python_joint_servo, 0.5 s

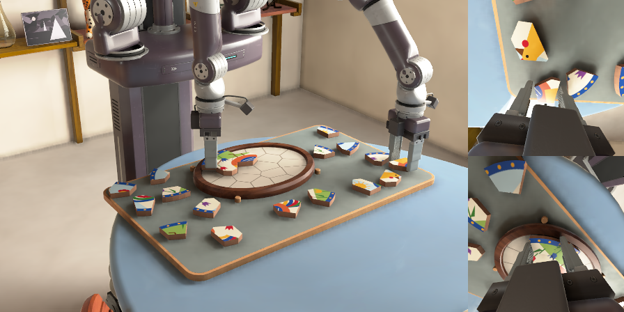R joints -23 14 61 101 0 5 149, 297 -89 55, 0 0 -100, -82 58 0, 55. L joints 12 72 0 69 0 39 -110, 561 297 36, 0 0 -100, -99 14 0, 53. Torso joints 680. Base. Camera 1406 -833 688, -73 53 -43, 59 81 0
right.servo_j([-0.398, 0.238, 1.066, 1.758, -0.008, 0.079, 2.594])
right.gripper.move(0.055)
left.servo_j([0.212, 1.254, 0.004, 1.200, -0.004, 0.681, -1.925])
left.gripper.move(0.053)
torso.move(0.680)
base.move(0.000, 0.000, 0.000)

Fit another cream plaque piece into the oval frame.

right.servo_j([-0.400, 0.237, 1.066, 1.760, -0.008, 0.080, 2.595])
right.gripper.move(0.070)
left.servo_j([0.211, 1.257, 0.003, 1.197, -0.003, 0.685, -1.916])
left.gripper.move(0.035)
